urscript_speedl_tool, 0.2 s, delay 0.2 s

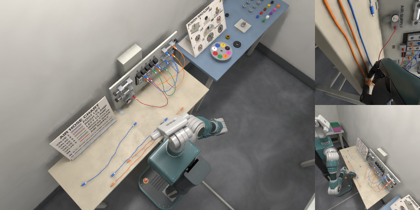R 154 1700 538, 45 77 45, -69 -2 72, 9, tips 18 30 106, 18 64 107, 6 43 74, -10 40 66, -21 39 60. Base. Camera 1702, 4 92 39, 100 -4 0

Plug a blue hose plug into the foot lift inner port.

speedl(in_tool([-0.004, 0.000, 0.003, 0.00, 0.00, 0.00]), a=5)
rq_move(248)
set_thumb([0.000, 0.007, 0.000])
set_index([0.002, -0.008, 0.000])
set_middle([0.000, 0.000, 0.000])
set_ring([0.000, 0.000, 0.000])
set_little([0.000, 0.000, 0.000])
set_base([0.000, 0.000, 0.00])
